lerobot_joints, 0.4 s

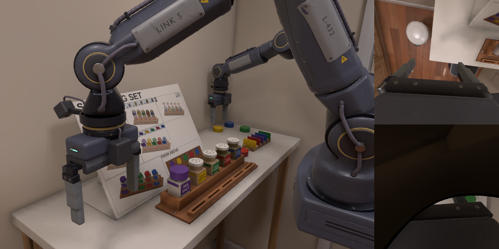R joints 16 60 0 50 -21 66 9, 626 -368 59, -1 0 -100, -28 -96 0, 66. L joints 8 28 -42 87 4 57 -46, 398 514 158, 0 0 -100, 0 -100 0, 110. Torso joints 578. Base. Camera 59 808 427, 51 -81 -29, -84 -54 3
{"right_j1.pos": 15.6, "right_j2.pos": 59.9, "right_j3.pos": 0.4, "right_j4.pos": 50.2, "right_j5.pos": -21.4, "right_j6.pos": 66.2, "right_j7.pos": 9.3, "right_grip.pos": 60, "left_j1.pos": 8.4, "left_j2.pos": 27.5, "left_j3.pos": -41.6, "left_j4.pos": 87.4, "left_j5.pos": 4.4, "left_j6.pos": 56.8, "left_j7.pos": -46.3, "left_grip.pos": 100, "t1.pos": 577.8, "forward.pos": 0.0, "left.pos": 0.0, "turn_left.pos": 0.0}

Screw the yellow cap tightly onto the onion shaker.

{"right_j1.pos": 15.5, "right_j2.pos": 59.9, "right_j3.pos": 0.3, "right_j4.pos": 50.7, "right_j5.pos": -21.5, "right_j6.pos": 65.5, "right_j7.pos": 9.5, "right_grip.pos": 60, "left_j1.pos": 8.4, "left_j2.pos": 27.6, "left_j3.pos": -41.6, "left_j4.pos": 87.4, "left_j5.pos": 4.4, "left_j6.pos": 56.9, "left_j7.pos": -46.3, "left_grip.pos": 100, "t1.pos": 577.8, "forward.pos": 0.2, "left.pos": -0.1, "turn_left.pos": 0.0}
